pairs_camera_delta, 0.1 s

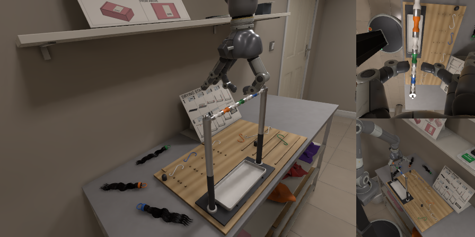R 192 -83 575, 11 89 43, -66 -26 71, 23, tips 0 -24 158, 30 119 162, 0 22 160, -30 122 159. Base. Camera 588, -12 -90 -42

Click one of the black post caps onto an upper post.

position x=+1 y=+0 z=+0 rotation rx=+0.0 ry=+0.0 rz=-0.1 grip=+1 thumb thumb_x=+0 thumb_y=-1 thumb_z=+0 index index_x=+0 index_y=+4 index_z=-4 middle middle_x=+0 middle_y=+0 middle_z=+0 ring ring_x=+0 ring_y=+3 ring_z=-2 | base forward=+0 left=+0 turn_left=+0.0
